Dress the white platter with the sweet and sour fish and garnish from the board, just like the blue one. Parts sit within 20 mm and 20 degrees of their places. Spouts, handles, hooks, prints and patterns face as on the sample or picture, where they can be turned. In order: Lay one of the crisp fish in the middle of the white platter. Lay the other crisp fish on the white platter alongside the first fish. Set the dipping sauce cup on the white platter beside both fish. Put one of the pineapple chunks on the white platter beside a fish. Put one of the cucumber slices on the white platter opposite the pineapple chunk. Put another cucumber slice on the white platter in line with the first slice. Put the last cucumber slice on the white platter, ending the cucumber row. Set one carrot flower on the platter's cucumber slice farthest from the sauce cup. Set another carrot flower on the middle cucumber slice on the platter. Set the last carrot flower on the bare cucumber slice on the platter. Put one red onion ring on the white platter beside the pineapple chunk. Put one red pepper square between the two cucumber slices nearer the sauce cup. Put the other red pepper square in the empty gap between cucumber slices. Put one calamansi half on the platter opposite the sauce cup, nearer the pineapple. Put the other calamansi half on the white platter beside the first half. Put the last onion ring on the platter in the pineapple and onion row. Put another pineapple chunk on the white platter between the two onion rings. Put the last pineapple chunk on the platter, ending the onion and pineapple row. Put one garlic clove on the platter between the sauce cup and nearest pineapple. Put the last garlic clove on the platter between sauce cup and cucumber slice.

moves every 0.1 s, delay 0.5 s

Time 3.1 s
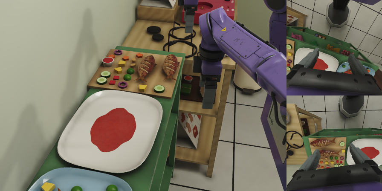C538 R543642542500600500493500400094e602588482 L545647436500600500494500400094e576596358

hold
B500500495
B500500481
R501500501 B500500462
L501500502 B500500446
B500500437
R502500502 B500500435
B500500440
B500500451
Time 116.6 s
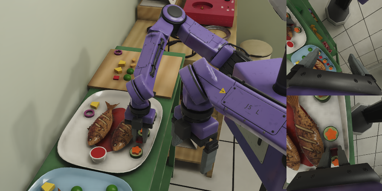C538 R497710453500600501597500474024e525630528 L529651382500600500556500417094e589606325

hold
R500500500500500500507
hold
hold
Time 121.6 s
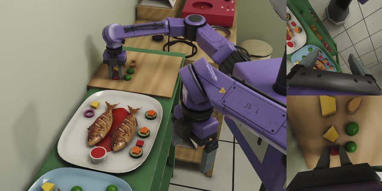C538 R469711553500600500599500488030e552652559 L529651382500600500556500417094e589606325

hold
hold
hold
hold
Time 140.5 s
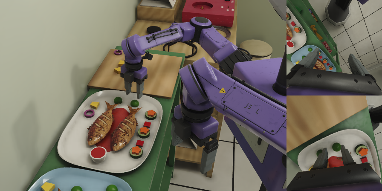C538 R490701515498600500584501446043e560657562 L529651382500600500556500417094e589605325

R488500556500523506500
R488500556500523506500
R488500557499523506500
R488500557499523506500
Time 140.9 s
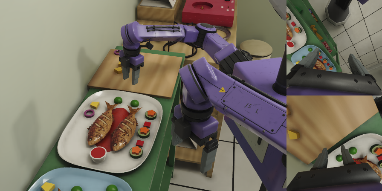C538 R485698534493600501568505427043e566665563 L529651382500600500556500417094e589605325

R487500556499522507500
R487500556498522507500
R487500556498522507500
R488500557497523507500
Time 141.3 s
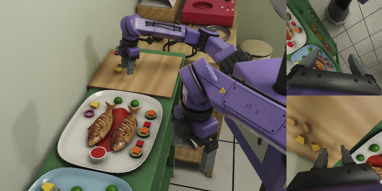C538 R480698554486599502545508411043e568668563 L529651382500600500556500417094e589605325

R488500557498523507500
R488501556497522507500
R488502554497520507500
R489505550497517506500
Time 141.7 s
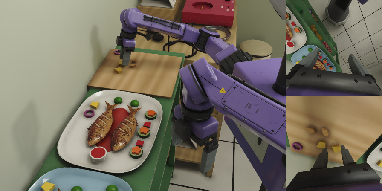C538 R476698573480598504519508402043e567667563 L529651382500600500556500417094e589605325

R490507545498513505500
R492508535500509503500
R494508525501505502500
R496506514
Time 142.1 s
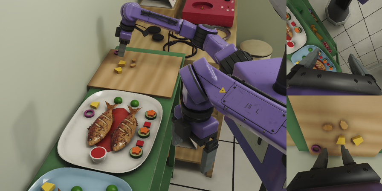C538 R471699592474596505492503400043e563661563 L529651382500600500556500417094e589605325

hold
hold
hold
hold
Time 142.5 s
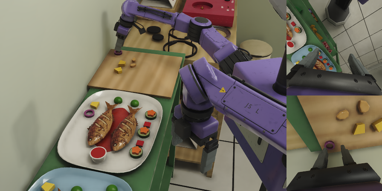C538 R468701607470595506477499403043e556653560 L529651382500600500556500417094e589605325

R500508500500500500506
R501516500
R501520500
R501518500
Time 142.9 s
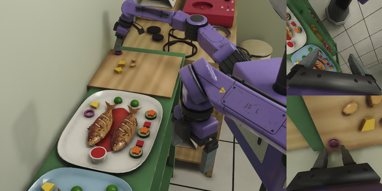C538 R467702609470595507476500403043e554652560 L529651382500600500556500417094e589605325

R500512500
hold
R500501500
hold
hold
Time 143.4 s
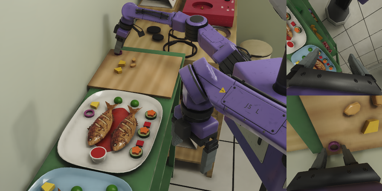C538 R468707609470595507476500403049e555653560 L529651382500600500556500417094e589605325

R500500500500500500497
R500500500500500500496
hold
R500499500500500500497
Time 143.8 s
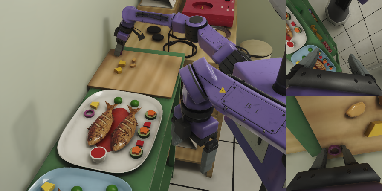C538 R468710609470595507476500403049e554653560 L529651382500600500556500417094e589605325

hold
R501500500500500500497
hold
R500500500500500500497
hold
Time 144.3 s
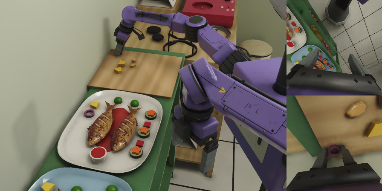C538 R467710609470595507476500403042e554653560 L529651382500600500556500417094e589605325

hold
hold
hold
R501499500
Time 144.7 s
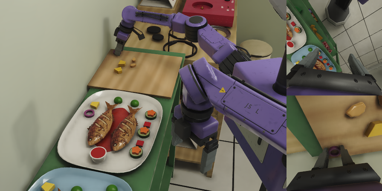C538 R468710609470595507476500403039e555654560 L529651382500600500556500417094e589605325

R500493500
R500485498
R498476489
R496472477
R492473460
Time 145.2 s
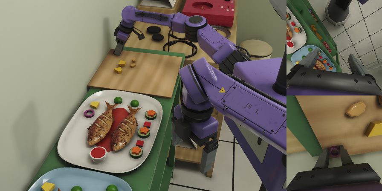C538 R468710609470595507476500403036e554653560 L529651382500600500556500417094e589605325

R489478448
R487487439
R486493435
R486498434
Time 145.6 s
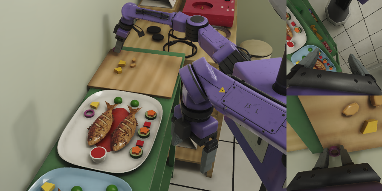C538 R467703606470595507476500403036e556654560 L529651382500600500556500417094e589605325

R487500434
R487501433499501500500
R487501433
R486501433
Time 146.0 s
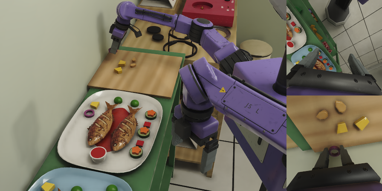C538 R464697590470595508476500403036e560657562 L529651382500600500556500417094e589605325

R486501433
R486501433
R487502433
R487501433e473474483
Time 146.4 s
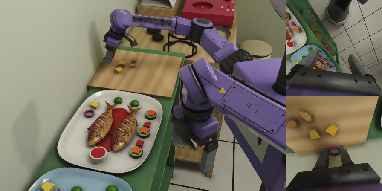C538 R459697567470595508475500403036e559656562 L529651382500600500556500417094e589605325

R487501433e472475480
R486501433e468475475
R486501434e467475471
R486501433e467475467
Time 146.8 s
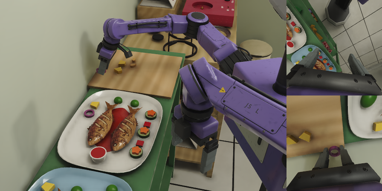C538 R455697544470595508475500403036e554649559 L529651382500600500556500417094e589605325

R486501433499501500500e467479464
R486501433e467482461
R486501434e468485458
R487503434e470488456
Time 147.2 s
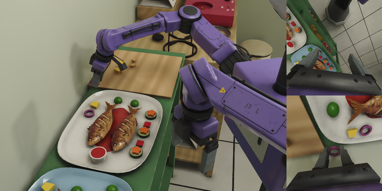C538 R450697521470595508475500403036e544640552 L529651382500600500556500417094e589605325

R487505435e471492453
R487511438e473498454
R488517445e476503457
R492526463e482509471
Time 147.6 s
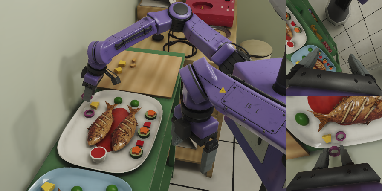C538 R445697495470595508474500404036e530630536 L529651382500600500556500417094e589605325

R496531482e488512485
R499529496
R500523501
R501513501
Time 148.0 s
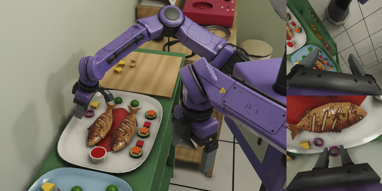C538 R441700473470595508474500403036e521629520 L529651382500600500556500417094e589606325

hold
hold
R500500500
hold
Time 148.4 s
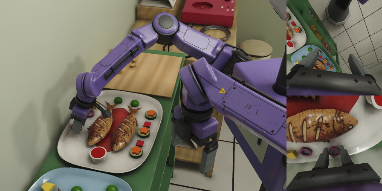C538 R440710468470595508474500403036e518632515 L529651382500600500556500417094e589606325

R500500500500500500511
R500500500
hold
hold
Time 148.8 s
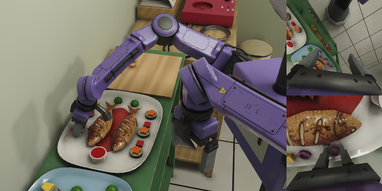C538 R440711468470595508474500403036e518633515 L529651382500600500556500417094e589606325

R500499500
R500493500
R500485501
R502474505
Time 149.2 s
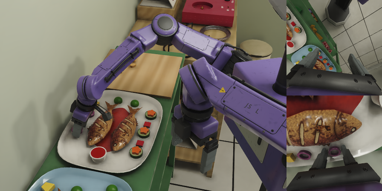C538 R440712468470595508474500403047e518633515 L529651382500600500556500417094e589606325

R504468512501499499500e510489512
R510470528501496498500e515492526
R515478545501493496500e521497538
R519488557502489494500e525505546
R520495562502487493500
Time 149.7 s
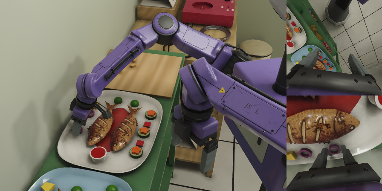C538 R440707469470595508474500403047e519631516 L529651382500600500556500417094e589606325

R521499563502486493500
R521500563502485493500
R522500562502485492500
R522500562502485492500e528520533
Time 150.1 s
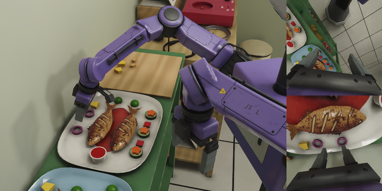C538 R444698482473596507481502402047e525629528 L529651382500600500556500417094e589606325

R522501563501485492500
R521502564501485493500
R521501563501485493500
R522501563501485493500
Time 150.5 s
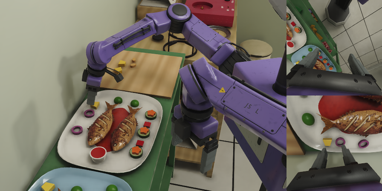C538 R451698504479598505499505400047e535634542 L529651382500600500556500417094e589606325

R522500563500485493500
R521501563500485493500
R521503562500485493500
R520504559500486493500
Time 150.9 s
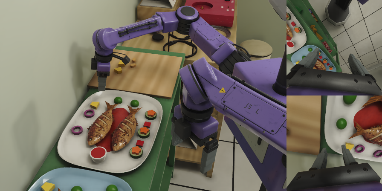C538 R458698525487599503518505402047e544641552 L529651382500600500556500417094e589606325

R518507552500489495500
R514508544500492496500
R510510532
R507510522
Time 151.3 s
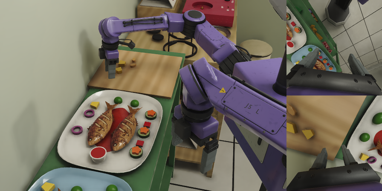C538 R465698547494600501536503407047e551648558 L529651382500600500556500417094e589606325

R504507511
R502503505
hold
hold
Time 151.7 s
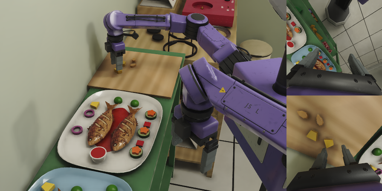C538 R470701563500600499546500411047e554651559 L529651382500600500556500417094e589606325

R500505500500500500490
R500510500
R501516501
R501517501
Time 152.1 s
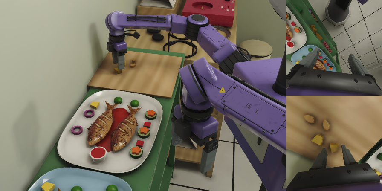C538 R471703566500600500546500411047e555652560 L529651382500600500556500417094e589606325

R501516500
R500512499
hold
hold
R500500500
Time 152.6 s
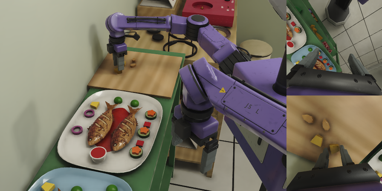C538 R471705566500600500546500411037e555652560 L529651382500600500556500417094e589606325

hold
hold
R500500500500500500497
R500500500500500500496
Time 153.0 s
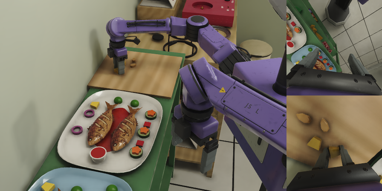C538 R471710566500600500546500411037e555653560 L529651382500600500556500417094e589606325

hold
R500500500500500500497
hold
R500499500500500500497
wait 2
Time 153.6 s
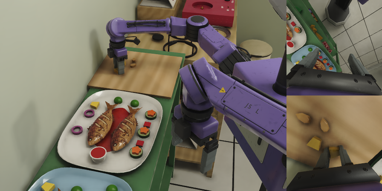C538 R471710566500600500546500411033e555653560 L529651382500600500556500417094e589606325

hold
hold
R500496500
R500490500
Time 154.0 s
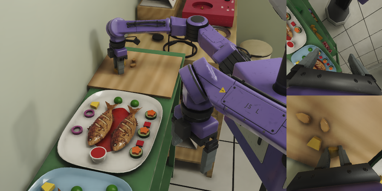C538 R471710566500600500546500411029e555653560 L529651382500600500556500417094e589606325

R499481496500502500500
R497473488500504500500
R492472476500512500500
R488477464500523500500
R485484456500532500500e485486492
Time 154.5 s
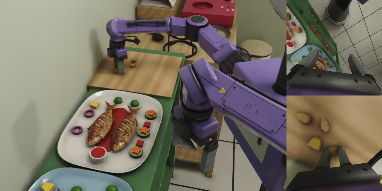C538 R471709566500600500546500411028e555653560 L529651382500600500556500417094e589606325

R484490453500537500500e483484490
R484495453500539500500e481483488
R484498454500539500500e481481486
R485500454499539500500
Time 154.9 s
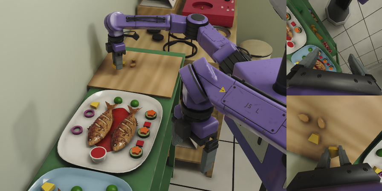C538 R470701562500600500538500408028e554651559 L529651382500600500556500417094e589606325

R485500454499539500500
R485499454499540500500
R484499454500540500500
R484500454500539501500e478482476
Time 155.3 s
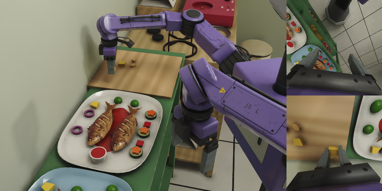C538 R464698543500600501489501401028e547643555 L529651382500600500556500417094e589606325

R484500454500539501500e478484475
R485500453499539501500e478485473
R485499454499539500500e478484469
R485500454500539500500e478486466
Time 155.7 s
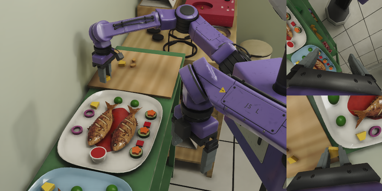C538 R459698527500600500445500417028e539636547 L529651382500600500556500417094e589606325

R484500454500539500500
R484502453500539501500
R484503453500539501500
R484508454500536501500
